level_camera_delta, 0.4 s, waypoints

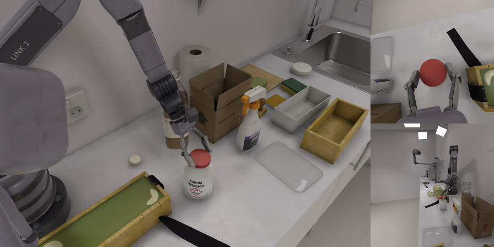R 29 531 491, 44 81 -39, -67 1 -74, 54. Camera 678, -1 66 76, 100 1 0

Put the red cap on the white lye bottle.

R498508503496500495492
